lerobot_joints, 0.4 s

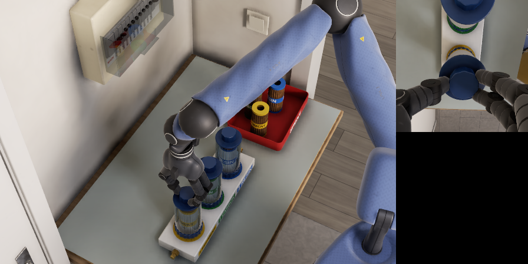R joints 132 4 -99 112 -68 38 -6, 514 187 1089, -3 -1 -100, -89 -46 3, 32, tips 0 -27 176, 15 28 178, -15 26 178. Torso joints 560. Camera -287 648 2472, 54 -34 -77, -55 -84 -1
{"j1.pos": 132.0, "j2.pos": 4.5, "j3.pos": -98.5, "j4.pos": 112.0, "j5.pos": -68.0, "j6.pos": 38.2, "j7.pos": -6.1, "grip.pos": 21, "thumb_x.pos": 0.0, "thumb_y.pos": -27.5, "thumb_z.pos": 176.0, "index_x.pos": 15.2, "index_y.pos": 28.2, "index_z.pos": 177.8, "middle_x.pos": -15.2, "middle_y.pos": 25.7, "middle_z.pos": 177.6, "t1.pos": 560.0}

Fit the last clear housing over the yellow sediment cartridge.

{"j1.pos": 128.1, "j2.pos": 6.1, "j3.pos": -94.6, "j4.pos": 112.9, "j5.pos": -71.9, "j6.pos": 35.5, "j7.pos": 39.2, "grip.pos": 11, "thumb_x.pos": 0.0, "thumb_y.pos": -1.2, "thumb_z.pos": 164.9, "index_x.pos": 15.2, "index_y.pos": 5.1, "index_z.pos": 170.0, "middle_x.pos": -15.2, "middle_y.pos": 6.0, "middle_z.pos": 170.6, "t1.pos": 560.9}
